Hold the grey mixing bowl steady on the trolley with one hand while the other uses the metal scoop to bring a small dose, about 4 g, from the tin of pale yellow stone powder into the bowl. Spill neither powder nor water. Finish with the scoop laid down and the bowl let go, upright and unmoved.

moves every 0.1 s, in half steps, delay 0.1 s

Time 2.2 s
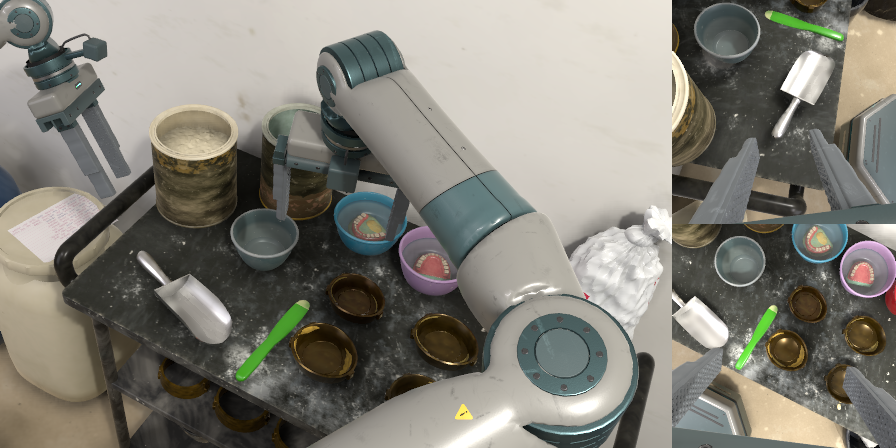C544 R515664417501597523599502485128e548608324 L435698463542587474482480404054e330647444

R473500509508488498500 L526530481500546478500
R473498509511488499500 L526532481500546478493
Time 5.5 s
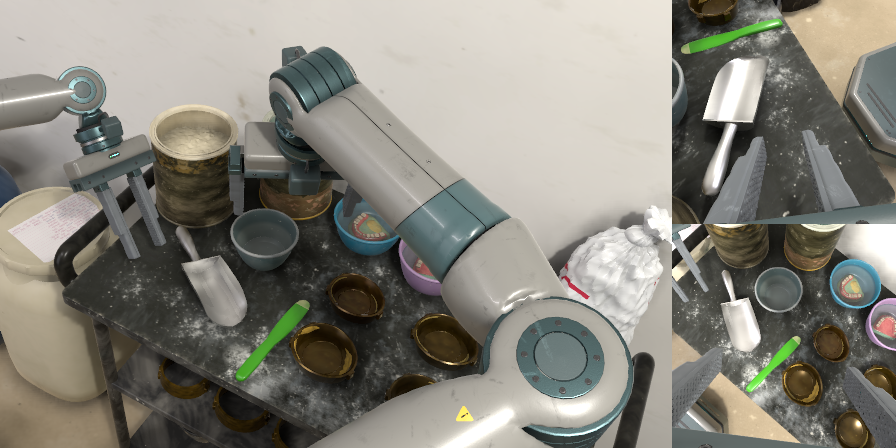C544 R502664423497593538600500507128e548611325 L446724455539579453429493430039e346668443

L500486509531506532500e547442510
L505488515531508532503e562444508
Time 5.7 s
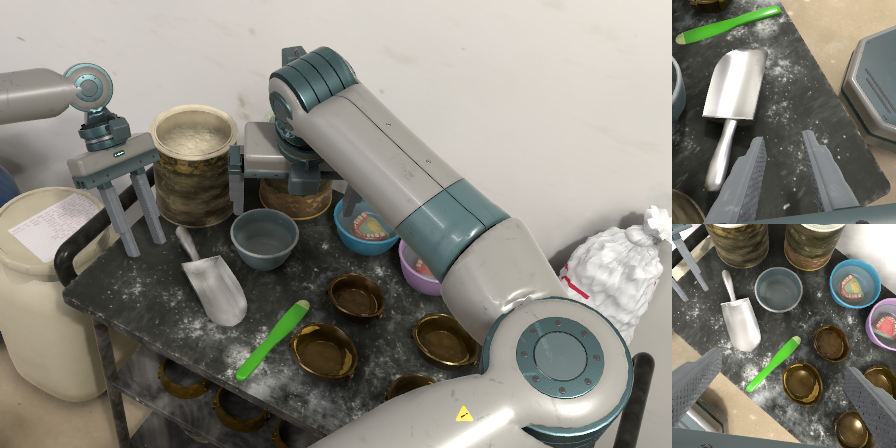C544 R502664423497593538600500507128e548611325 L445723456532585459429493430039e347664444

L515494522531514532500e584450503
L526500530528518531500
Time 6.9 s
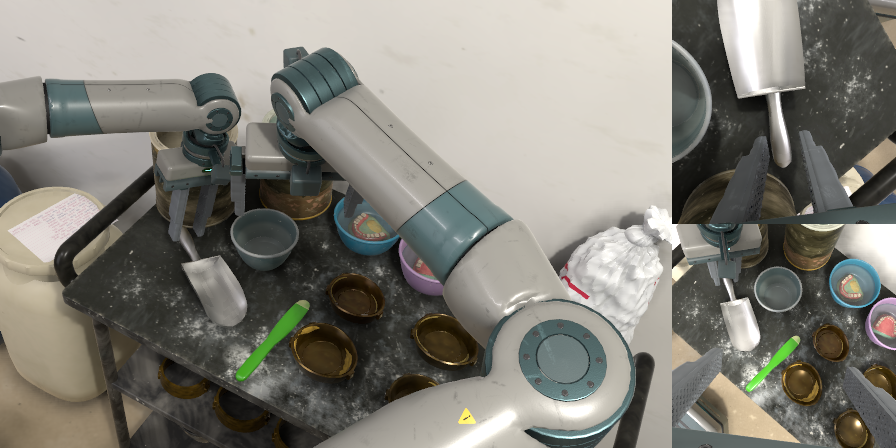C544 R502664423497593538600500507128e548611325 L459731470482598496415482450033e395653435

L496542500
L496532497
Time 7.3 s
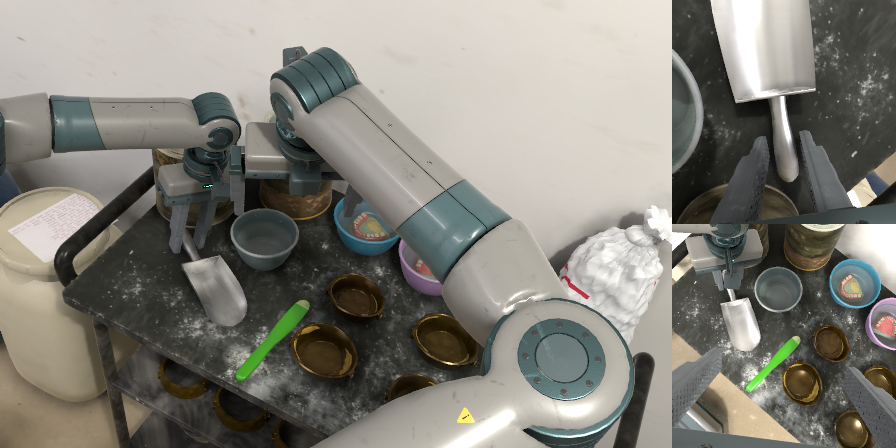C544 R502664423497593538600500507128e548611325 L459737470482598497415483450033e395656435

hold
L497500499500500500467
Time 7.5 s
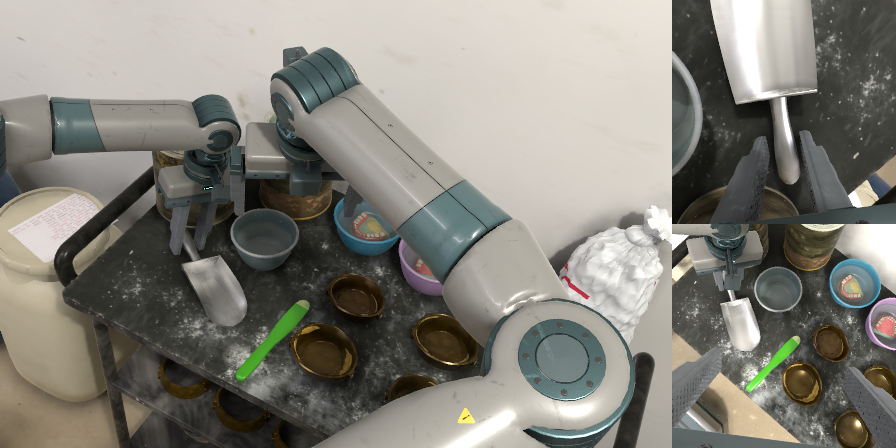C544 R502664423497593538600500507128e548611325 L459737470482598497415483450033e395656435

hold
hold
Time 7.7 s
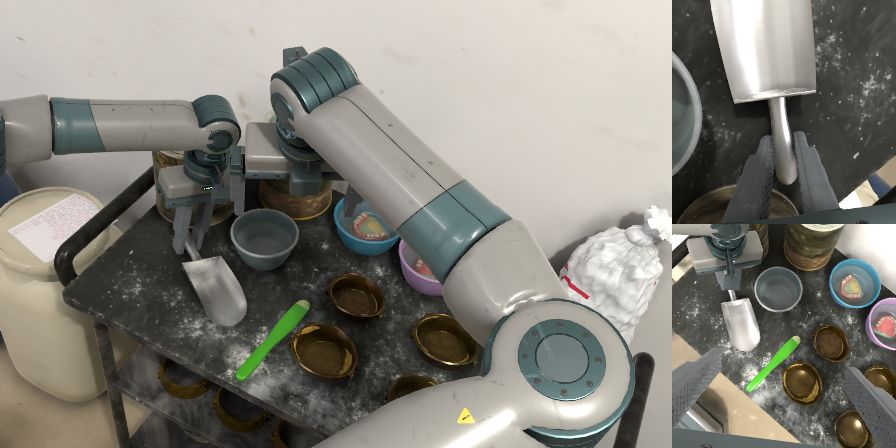C544 R502664423497593538600500507128e548611325 L459738470482598497415483450021e395656435

hold
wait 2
L492494497500498500500
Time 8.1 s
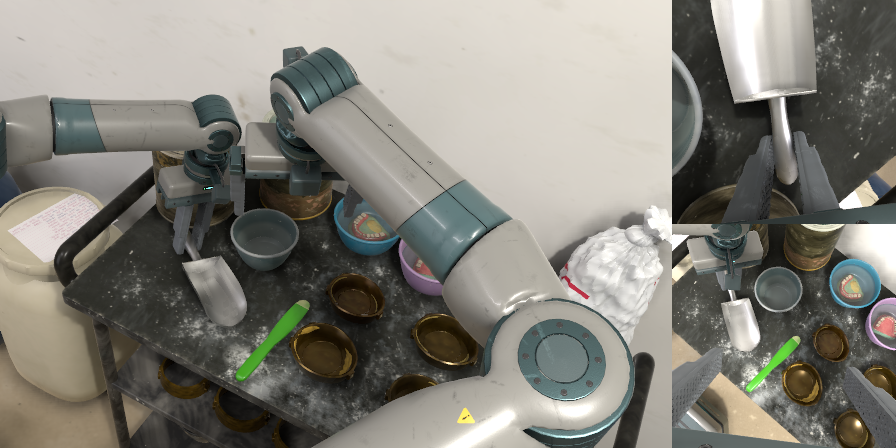C544 R502664423497593538600500507128e548611325 L459738470482598497415482450021e395657435

L486488494502496499500e488490508
L476482483502488499500
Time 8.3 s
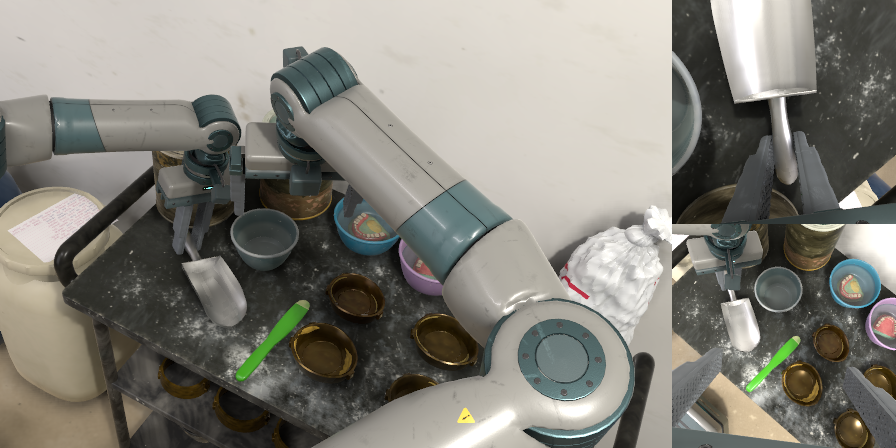C544 R502664423497593538600500507128e548611325 L458737470481598497415482450021e395657435

L468480471500478500500
L460482459498468501500
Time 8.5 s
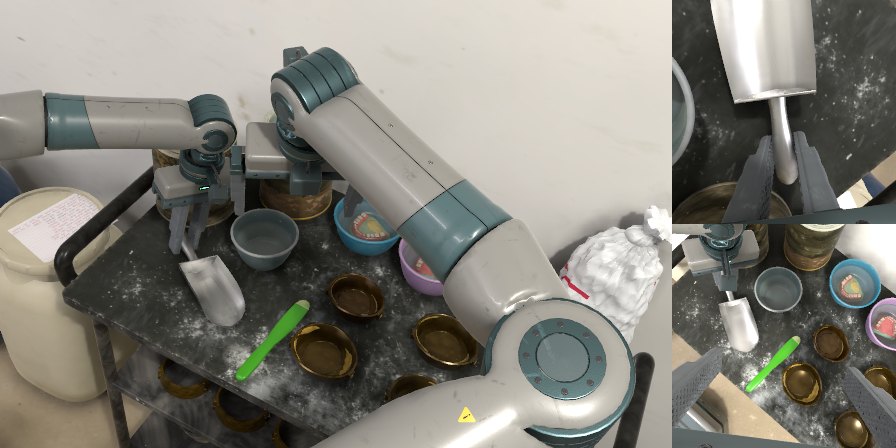C544 R502664423497593538600500507128e548611325 L456736469482598498417483447021e393655436

L457488452497462499500
L457494450497458499500
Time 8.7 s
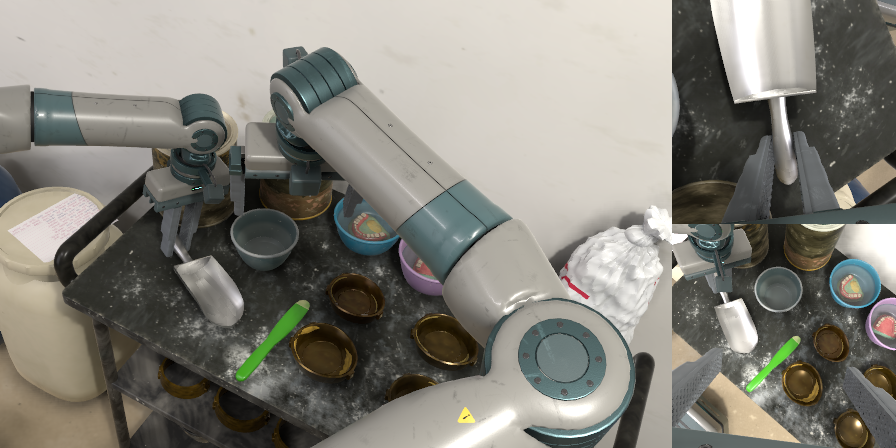C544 R502664423497593538600500507128e548611325 L453735465482598495424483437021e385654439

L460500450497458499500
L466504454498460501500
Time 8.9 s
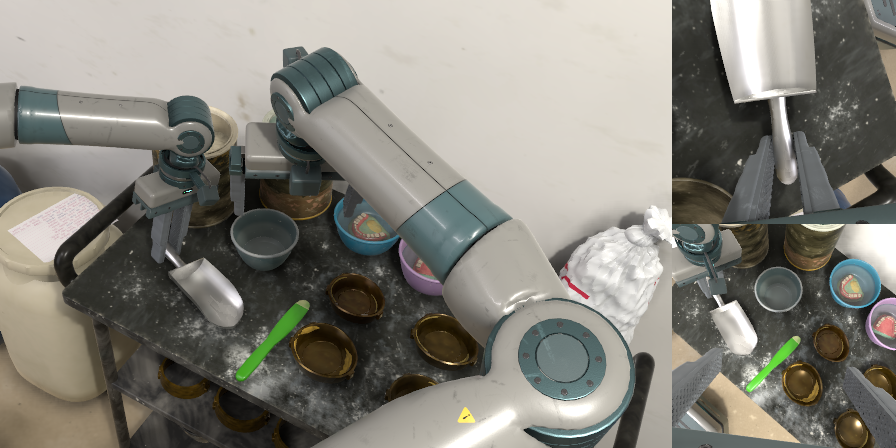C544 R502664423497593538600500507128e548611325 L449735461483598493432483428021e380655441

L474510460498466501500e470506508
L482512469498474501500e484510503
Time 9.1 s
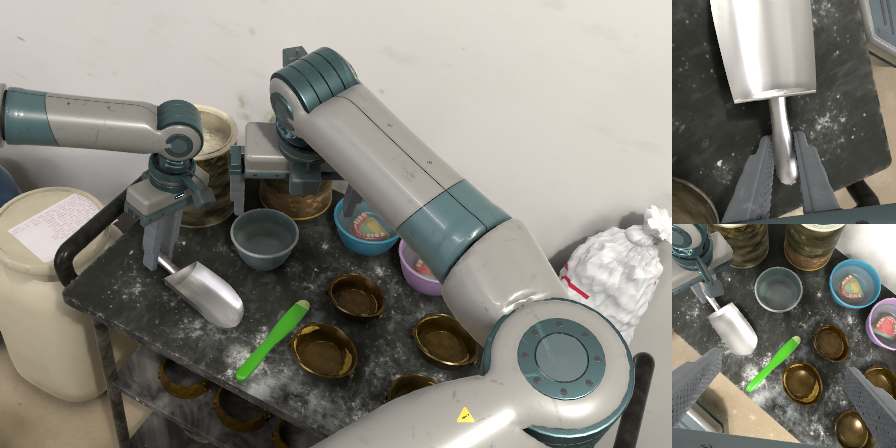C544 R502664423497593538600500507128e548611325 L447736457484598491441483421021e376655442

L489512481e489506501
L495506489499492498500e496510500
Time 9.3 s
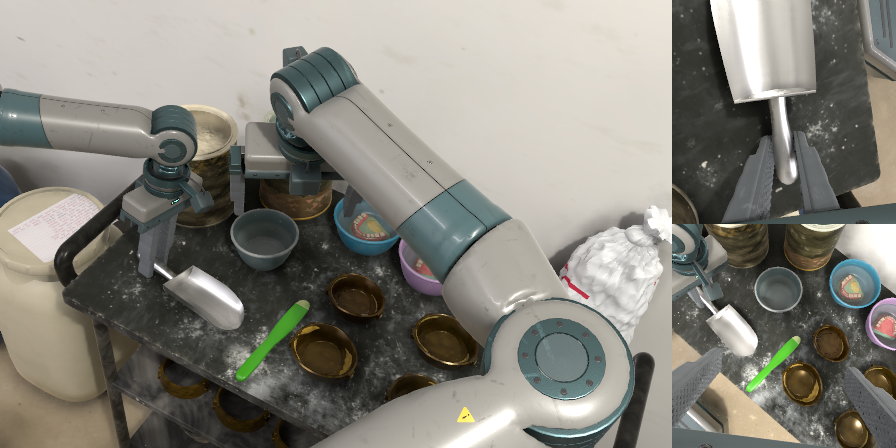C544 R502664423497593538600500507128e548611325 L446737456484598490445483419021e375655442

L497502495499498498514e502508499
Le506504499
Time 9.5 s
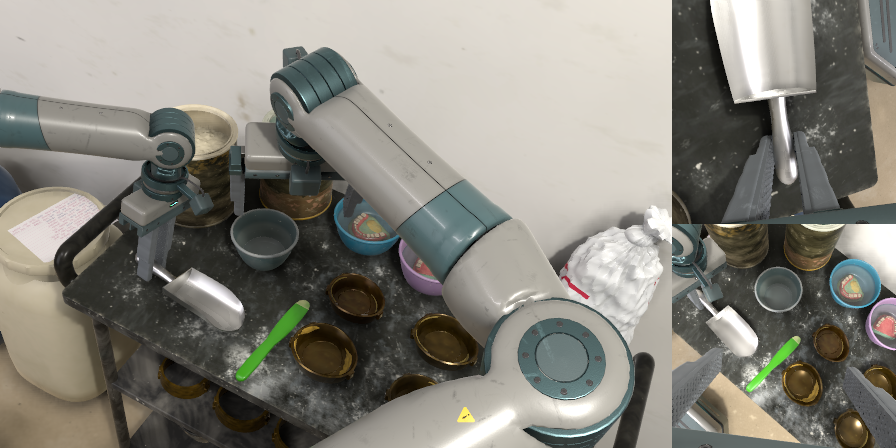C544 R502664423497593538600500507128e548611325 L446737455485598489446483418022e375656442

L497500499500500500500
hold
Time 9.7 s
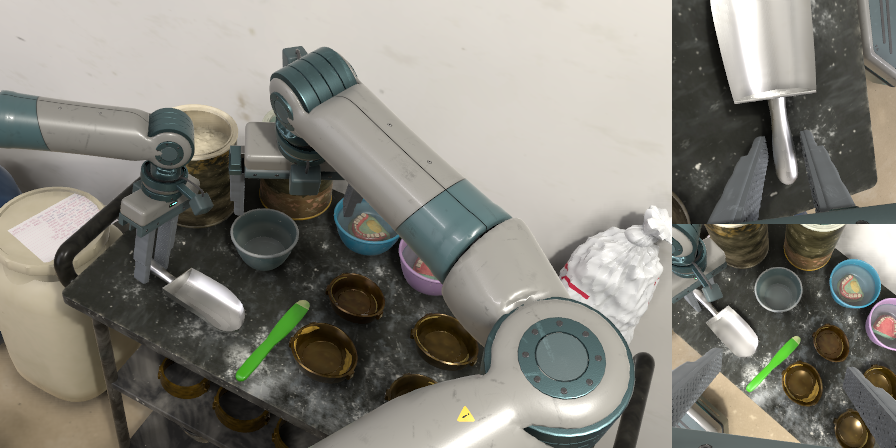C544 R502664423497593538600500507128e548611325 L446737455485598489446483418035e374656442

hold
L499498498497498495500
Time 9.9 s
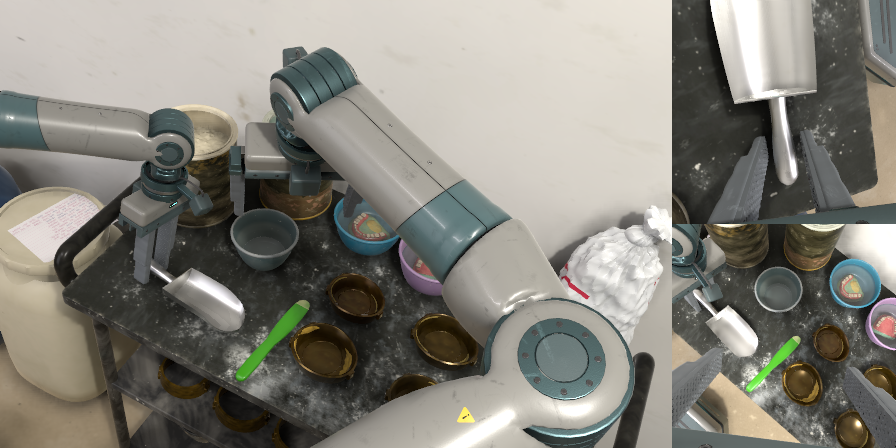C544 R502664423497593538600500507128e548611325 L446738455485598489446483418035e374656442

L501496497492498488500
L500496496485496478500
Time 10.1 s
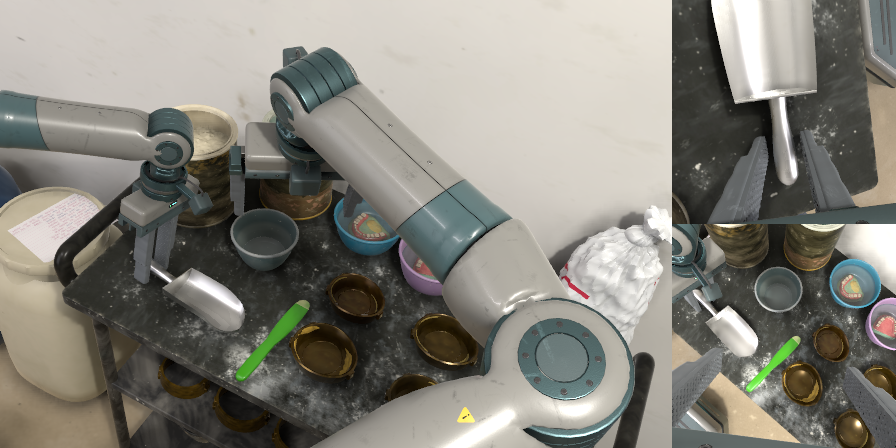C544 R502664423497593538600500507128e548611325 L446738455486598489446483417035e374656442

L500496496481494469500
L503494496478492464500
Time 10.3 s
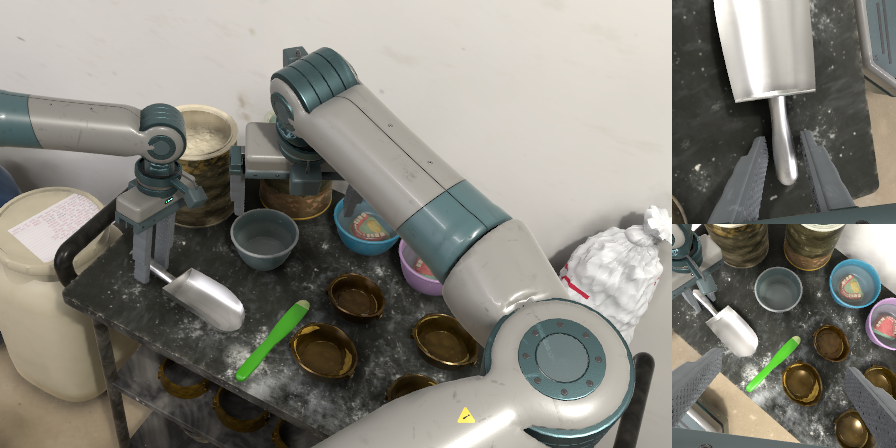C544 R502664423497593538600500507128e548611325 L446737454492598484446482418035e371657443

L504492498475492463500
L503492496475492463500
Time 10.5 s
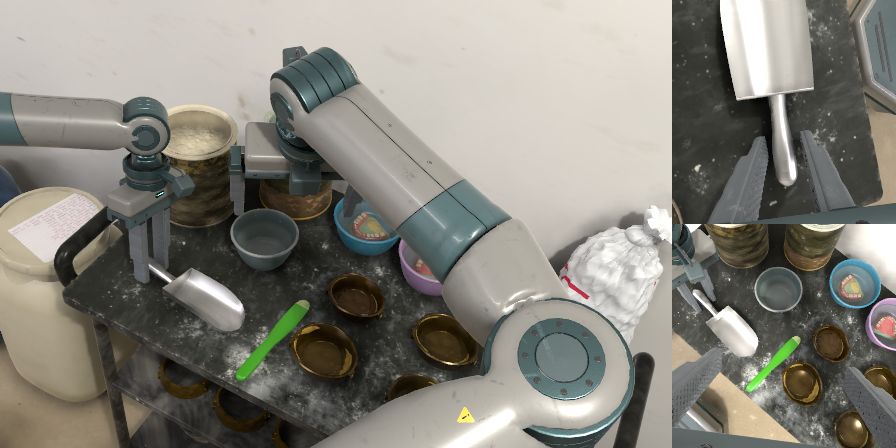C544 R502664423497593538600500507128e548611325 L447737454505597476446483418035e362661444

L504492498475492463500
L503494496475492463500
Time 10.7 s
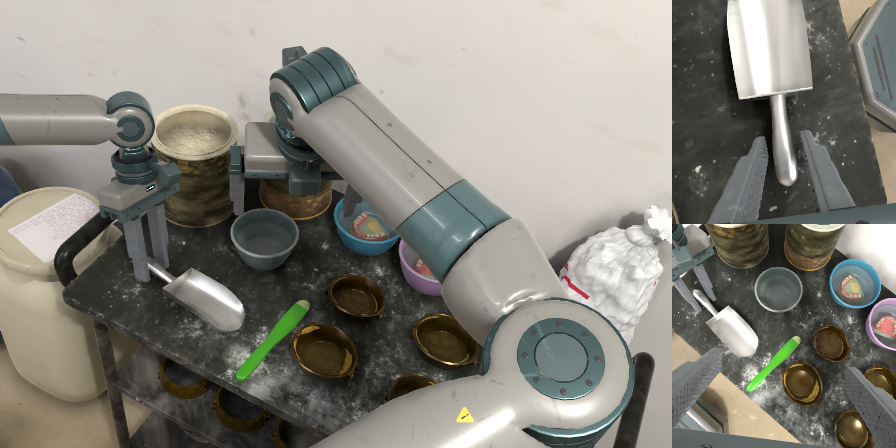C544 R502664423497593538600500507128e548611325 L447737454513595471446482418035e360662444

L503494496475492463500
L501496497475492463500e448544490
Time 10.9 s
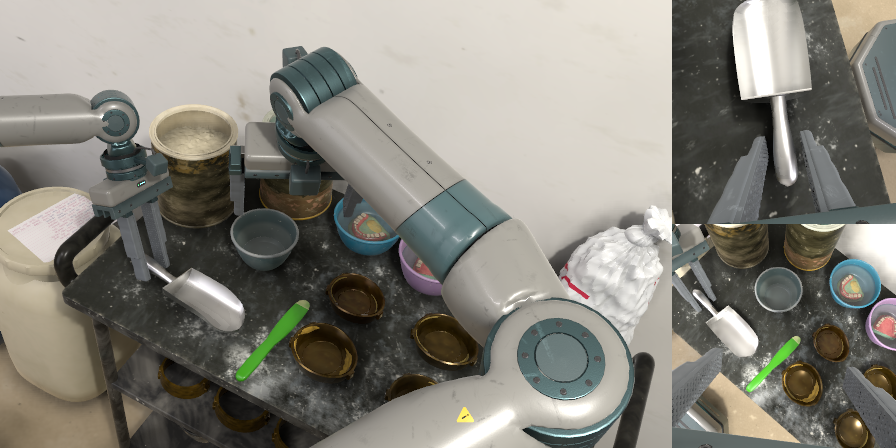C544 R502664423497593538600500507128e548611325 L447736454523591465446482418035e355666443

L502496499477492462500
L500496500480492468500
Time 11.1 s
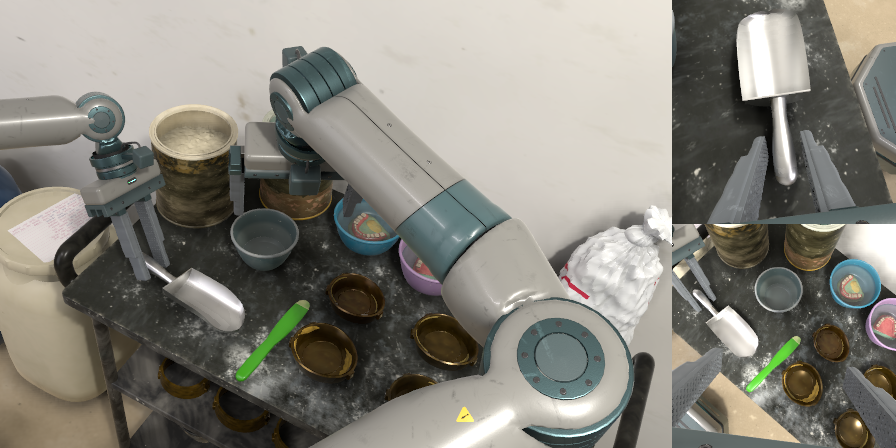C544 R502664423497593538600500507128e548611325 L447736454533585460446482418035e350669443

L500496500485494474500
L499496498490496485500
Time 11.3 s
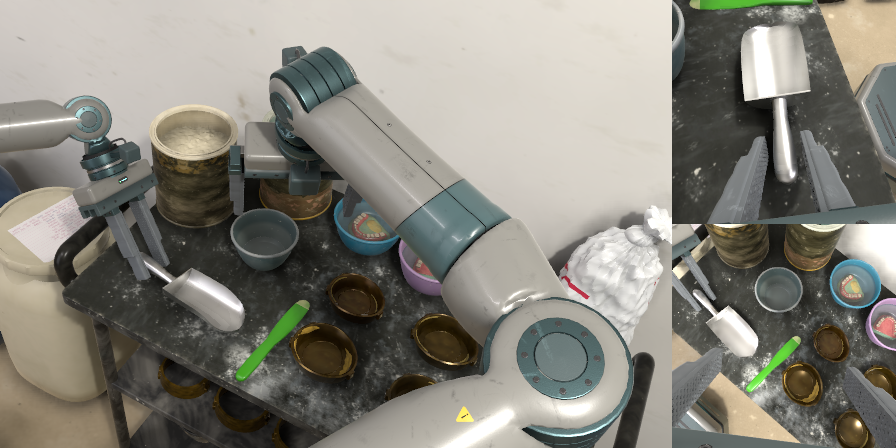C544 R502664423497593538600500507128e548611325 L448736454544578455446483417035e345674441

L499498498
hold
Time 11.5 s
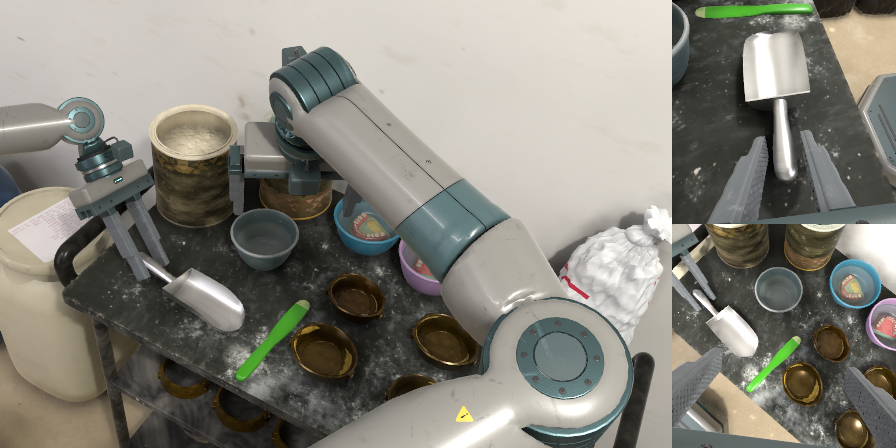C544 R502664423497593538600500507128e548611325 L447736454546576454446483417035e344675441

hold
L499498498500500500465
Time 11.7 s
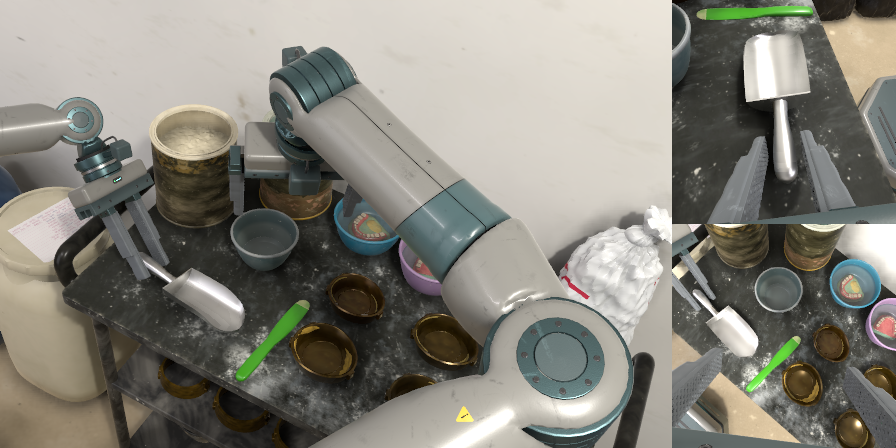C544 R502664423497593538600500507128e548611325 L448736454546576454446483417035e344675441

hold
L499498498
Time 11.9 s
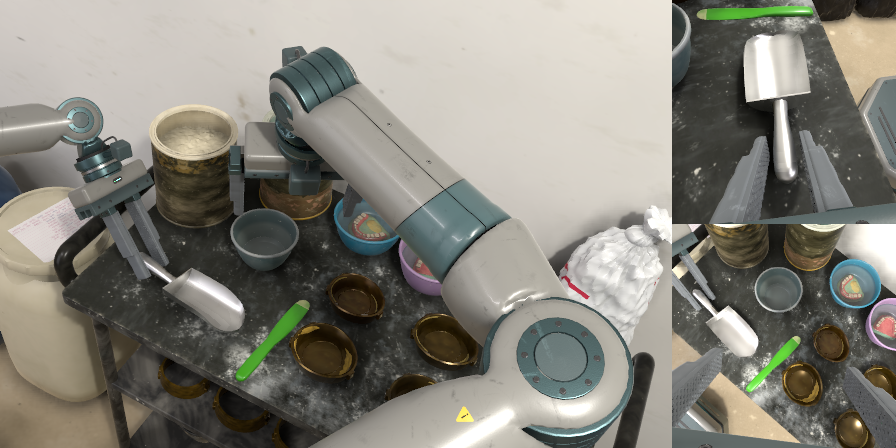C544 R502664423497593538600500507128e548611325 L447736454546576454446483417021e344675441

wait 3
R500500500500498500500 L499496498
R499514512503492501500 L499482498
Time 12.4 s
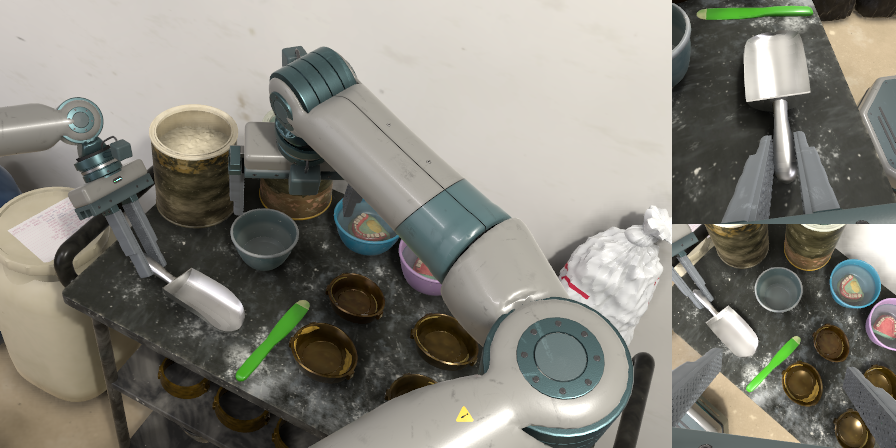C544 R502664423497593538600500507128e548611325 L447736454546576454446482417021e344675441

R499532525508484503500e504526509 L497462499499500498500
R499560547513474505500 L495430503499498498500
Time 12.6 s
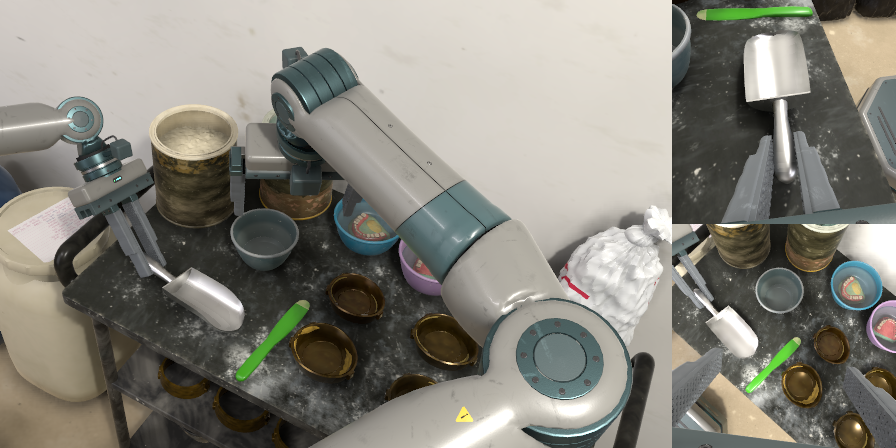C544 R502666425495592539599501511128e548613326 L447734454546576454446483417021e343674441

R500578564519466506500 L487402506500494500500
R498592574520462508500 L472384516502484504500e456440510
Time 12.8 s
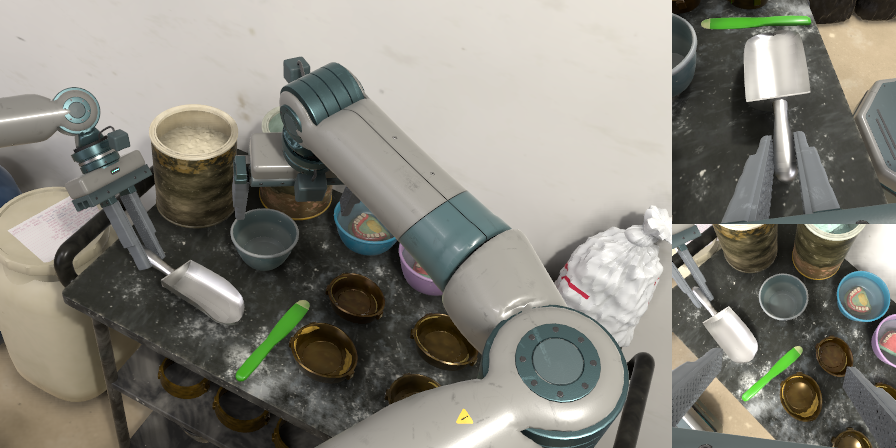C544 R502672430490590542598502520128e549618327 L447727455547576455447483417021e342671442

R500596578522458509500 L457380526503472505500e436428509
R498598579524458508500 L448378534504464509500
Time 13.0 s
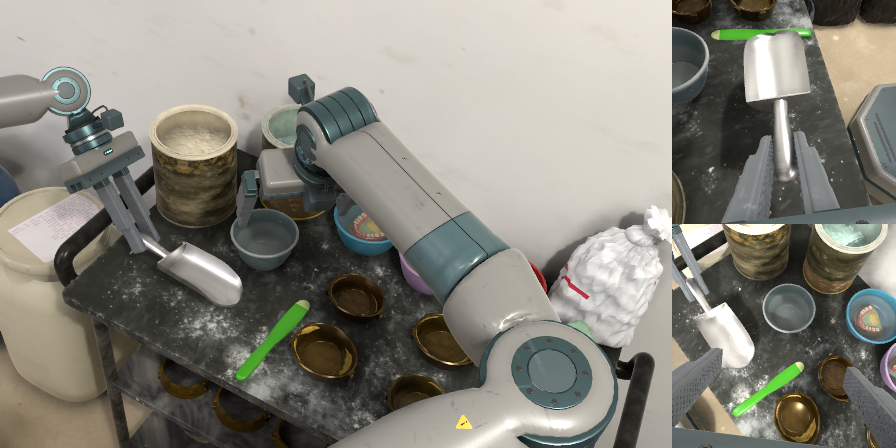C544 R502678435484588544596503528128e550621328 L445720456548577457451483414021e340669442

R498600579524458508500 L444378536503458512500
R499600580524458508500 L450376538503456516500
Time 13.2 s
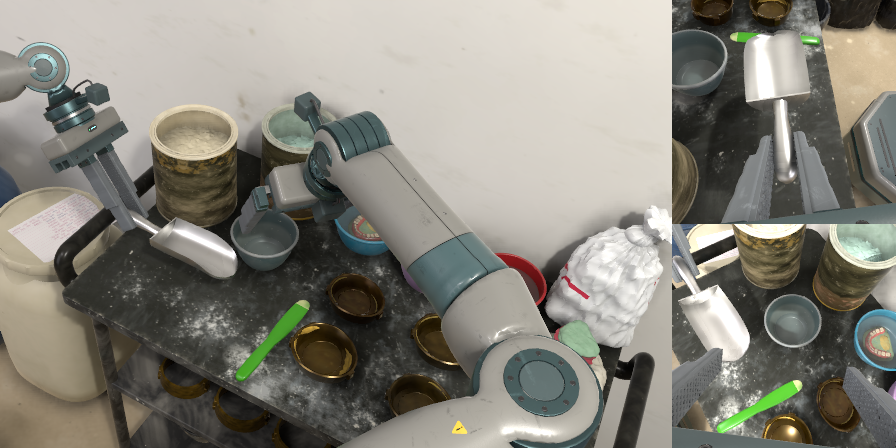C544 R501689443475584547590503543128e550633331 L439708460550579466465483408021e330659443

R500600578524458508500 L453376536502456517500
R498598577522462509500e470608548 L456376537503456519500
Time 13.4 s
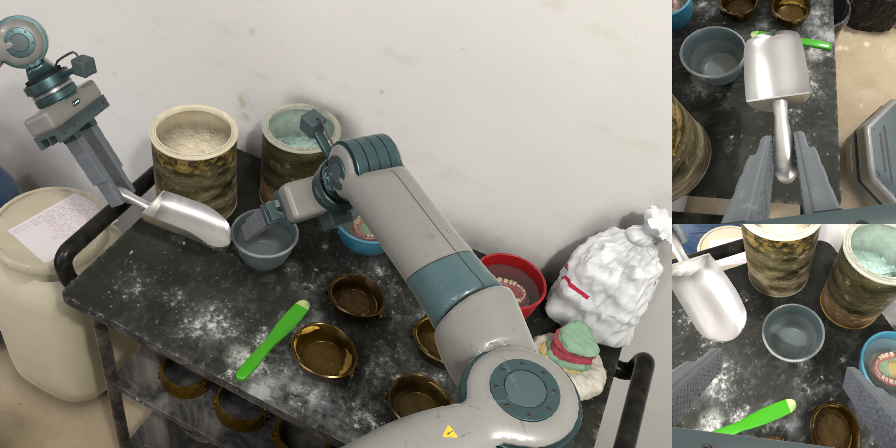C544 R501697449466581549584502554128e549642335 L435697463550582473478482404021e326652443

R493596572520466508500e461598552 L455378535503456519500
R479588566516478506500 L459384535503456521500
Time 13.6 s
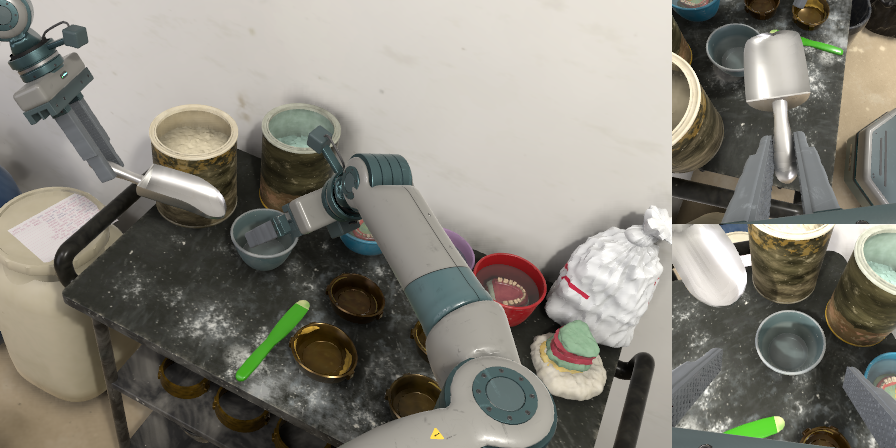C544 R501705456459577549578501563128e546650339 L432688466549585480491482402021e324646443

R468580558511488504500 L467394532502456521500
R465566546 L479414526498458523500e525424501
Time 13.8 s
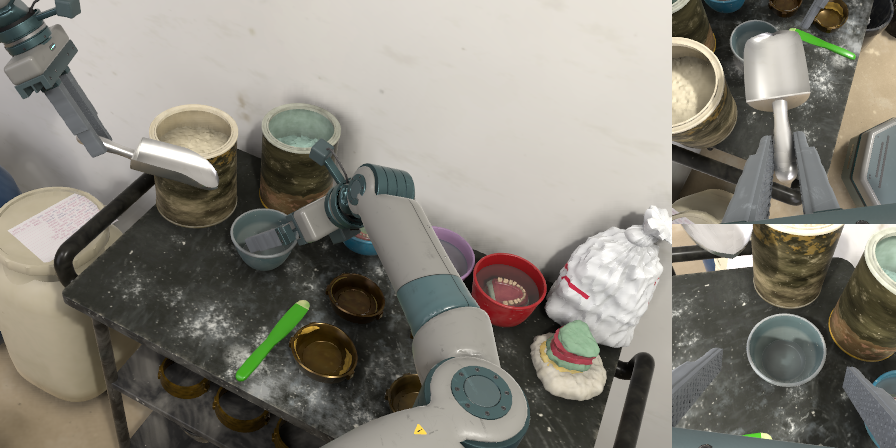C544 R499712461456575549575500567128e543656343 L429679469545588487505483402021e323639442

R470550535 L494432521496458524500e542432504
R481530520502500499500 L502446517494460525500
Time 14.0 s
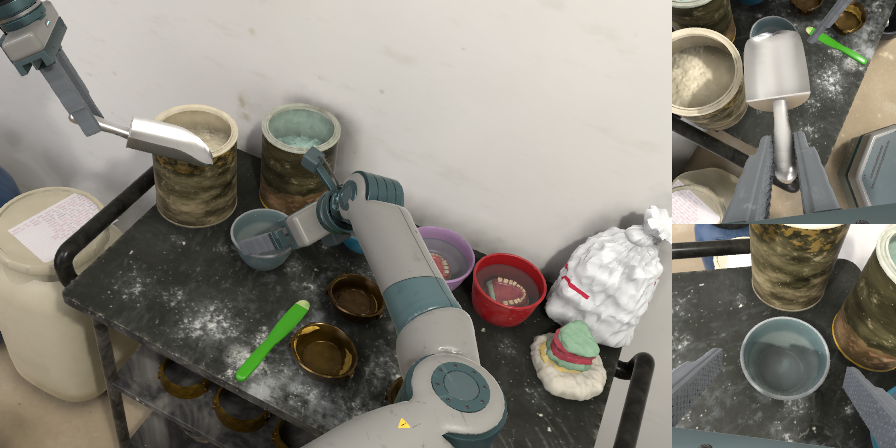C544 R496717464455574550574500567128e540660346 L427673472540591491518482403021e325633443

L507450514494460525500
L507452514495460527500
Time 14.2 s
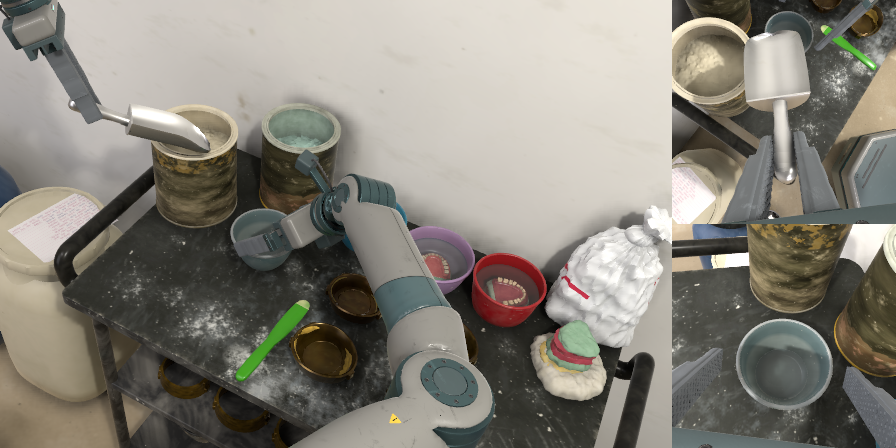C544 R495719466455574550574500567128e538661348 L428669473535594493530482406021e330628443

L507456519494460528500
L510462538491468531500
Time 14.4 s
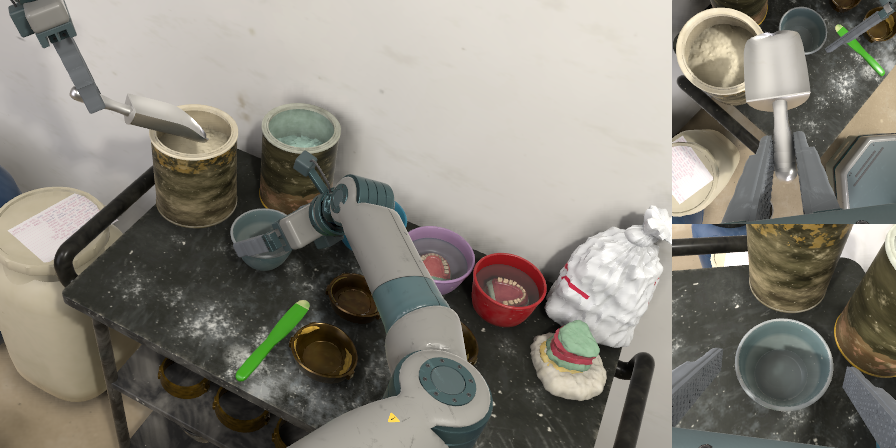C544 R495719466455574550574500567128e538661348 L428666474529595495539483410021e332626443

L508470558488478535500
L509480564489488532500
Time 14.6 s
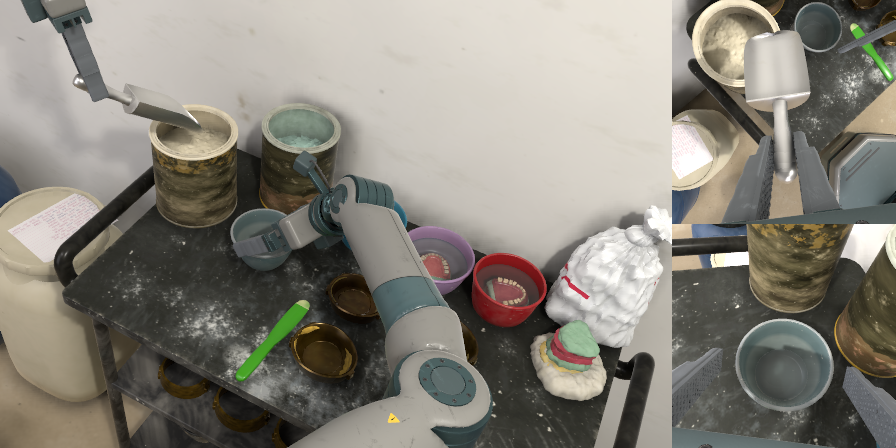C544 R495719466455574550574500567128e538661348 L429663478521598494549484414021e339622443

L507486559491494527500
L502490537494498516500
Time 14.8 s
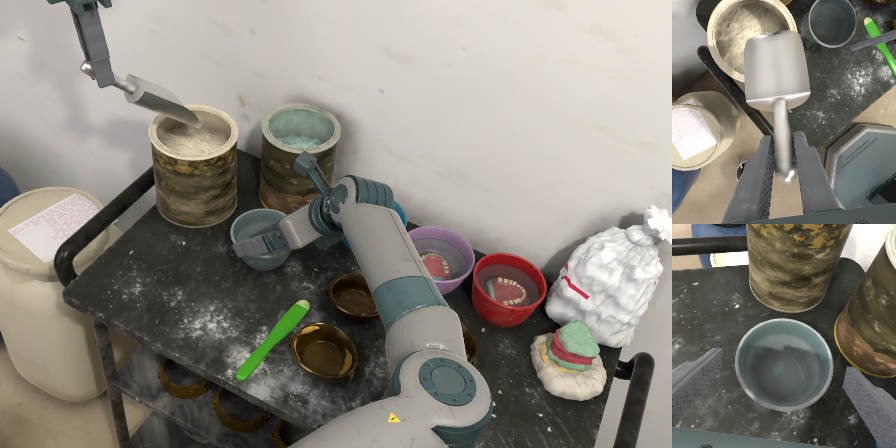C544 R495719466455574550574500567128e538661348 L430662485510599489554485417021e356618443

hold
hold
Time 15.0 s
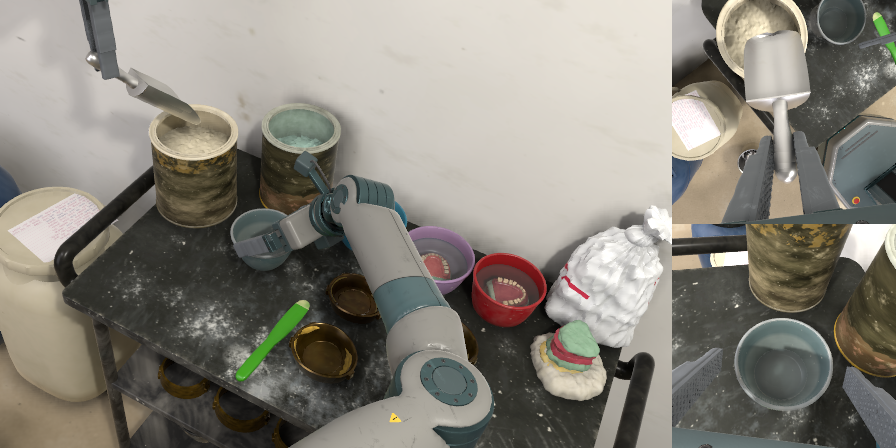C544 R495719466455574550574500567128e538661348 L430661487508599488554486417021e360617442

hold
hold
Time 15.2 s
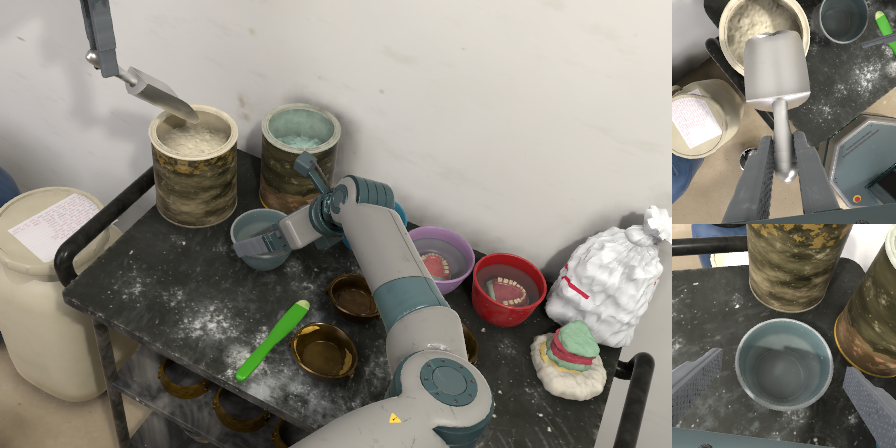C544 R495719466455574550574500567128e538661348 L430661487507599489554487417021e361617442

hold
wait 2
L500498496
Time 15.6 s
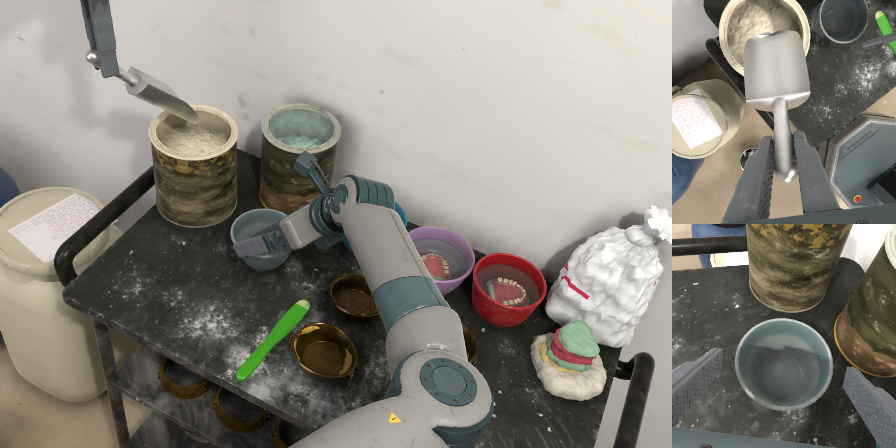C544 R495719466455574550574500567128e538661348 L430661487507599488554486417021e362617442

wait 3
R495504503
R489512510
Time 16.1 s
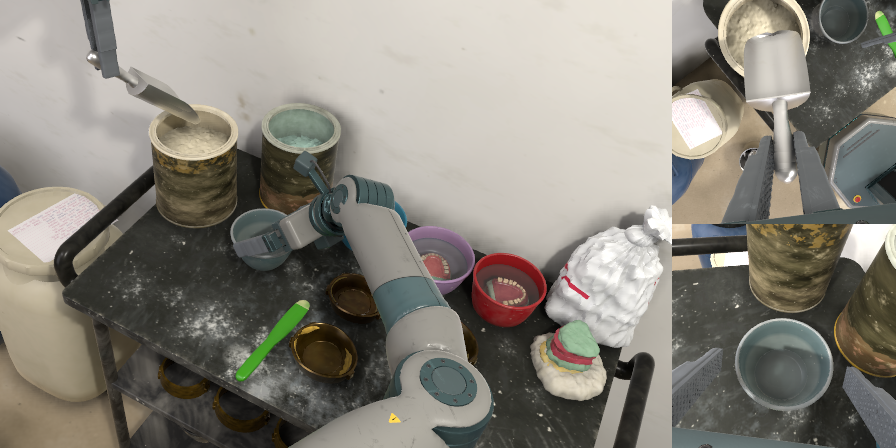C544 R495719466455574550574500567128e538661348 L430661487507599488554486417021e362617442

R482526518
R477534525500502500500
